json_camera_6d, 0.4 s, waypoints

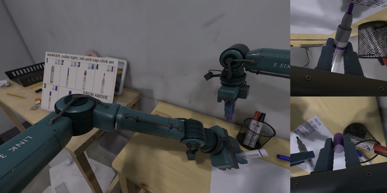R 315 60 459, 24 86 45, 71 -48 52, 18. L 303 191 391, 85 44 29, 15 -73 66, 18. Base. Camera 440, 0 -83 -55
{"right": {"position": [0.315, 0.060, 0.459], "rotation": [-0.665, -0.192, 0.722, 0.706, -0.477, 0.523], "gripper": 0.018}, "left": {"position": [0.303, 0.191, 0.391], "rotation": [-0.505, 0.522, 0.687, 0.146, -0.733, 0.664], "gripper": 0.018}, "base": [0.000, 0.000, 0.000]}

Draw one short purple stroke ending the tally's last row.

{"right": {"position": [0.315, 0.060, 0.459], "rotation": [-0.665, -0.192, 0.722, 0.706, -0.477, 0.523], "gripper": 0.012}, "left": {"position": [0.301, 0.196, 0.396], "rotation": [-0.505, 0.521, 0.688, 0.147, -0.734, 0.663], "gripper": 0.000}, "base": [0.000, 0.000, 0.000]}
